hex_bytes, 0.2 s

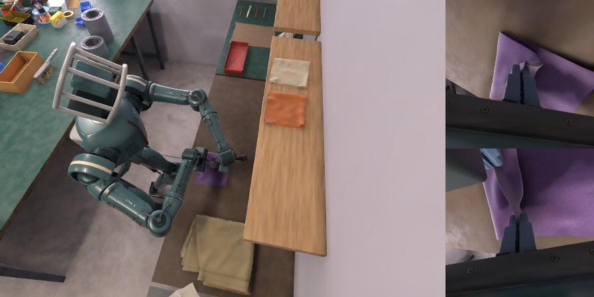R -81 1093 593, 27 90 34, -16 39 -91, 2. L 9 1089 593, -4 92 40, -15 39 -91, 2. Base. Camera 1929, 0 85 53, 100 0 0

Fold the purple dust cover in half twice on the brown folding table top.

7FD8A07FE800800800F657FC88E7FB800800800FFF800800800
